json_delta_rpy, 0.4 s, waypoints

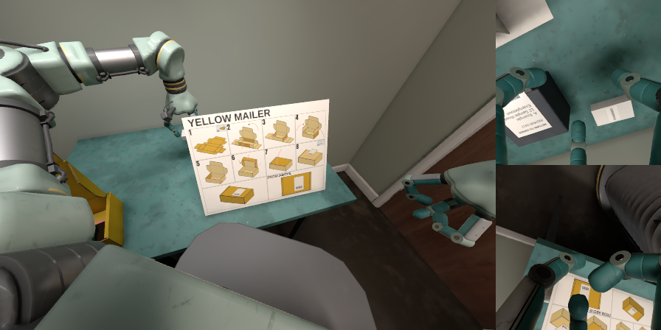R 350 -279 175, 2 14 -99, -50 86 11, 9, tips 0 0 147, 16 10 109, -16 10 108. L 501 365 135, 0 0 -100, -60 80 0, 75, tips 0 45 146, 39 -22 147, -40 -23 147. Base. Head 17 49. Camera 99 23 504, 63 19 -75, 30 -96 0

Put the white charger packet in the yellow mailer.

{"right": {"rotation": {"roll": 0.1, "pitch": 0.0, "yaw": 0.0}, "thumb": {"thumb_x": 0.0, "thumb_y": -0.6, "thumb_z": -0.1}, "index": {"index_x": -0.7, "index_y": 0.4, "index_z": 0.5}, "middle": {"middle_x": 0.5, "middle_y": -0.4, "middle_z": -0.3}}, "left": {"position": {"x": 48.5, "y": 46.4, "z": -20.0}, "rotation": {"roll": 0.0, "pitch": 0.1, "yaw": 0.0}, "grip": 0.57, "thumb": {"thumb_x": 0.0, "thumb_y": 3.0, "thumb_z": 0.0}, "index": {"index_x": 3.0, "index_y": -2.0, "index_z": 0.0}, "middle": {"middle_x": -3.0, "middle_y": -2.0, "middle_z": 0.0}}, "base": {"forward": 0.6, "left": 0.1, "turn_left": 0.0}}
